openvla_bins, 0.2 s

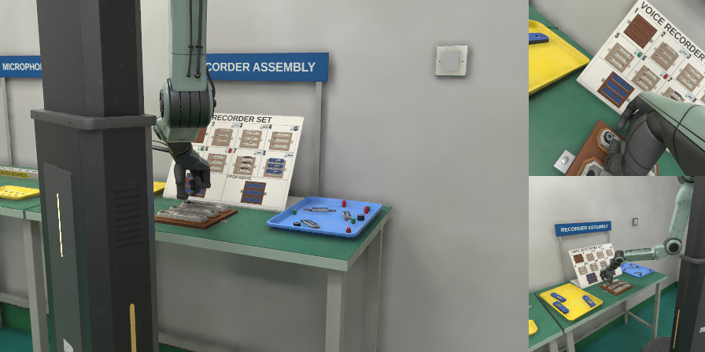R -220 66 1540, 1 98 21, 39 -20 90, 13, tips 23 34 129, 24 79 131, 8 53 90, -13 48 79. Base. Camera 399, 1 -98 -19

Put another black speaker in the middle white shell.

145 120 116 128 110 124 29 128 128 128 128 128 128 128 128 128 128 128 128 128 128 128
